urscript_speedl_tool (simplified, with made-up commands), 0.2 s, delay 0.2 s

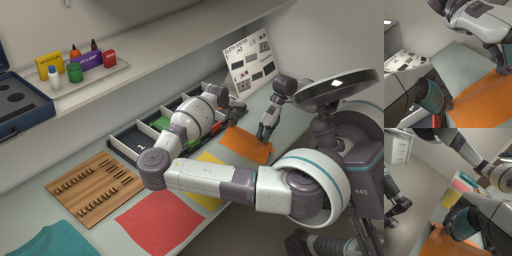R 352 1031 1201, -5 100 -6, -66 -7 -75, 0, tips 20 52 152, 30 68 155, 6 59 151. L 223 1029 1320, 5 100 7, -67 8 -74, 0, tips 19 -43 154, 26 -61 154, 5 -60 154. Base. Camera 1131, 1 63 78, 100 -2 0

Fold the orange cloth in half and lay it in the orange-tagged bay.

right: speedl(in_tool([-0.019, -0.008, -0.134, -0.26, -0.03, 0.00]), a=5)
right: rq_move(255)
right: set_thumb([0.000, 0.000, 0.000])
right: set_index([0.000, 0.000, 0.000])
right: set_middle([0.000, 0.000, 0.000])
left: speedl(in_tool([-0.016, -0.039, -0.124, 0.26, -0.05, 0.02]), a=5)
left: rq_move(255)
left: set_thumb([0.000, 0.000, 0.000])
left: set_index([0.000, 0.000, 0.000])
left: set_middle([0.000, 0.000, 0.000])
set_base([0.000, 0.000, 0.00])
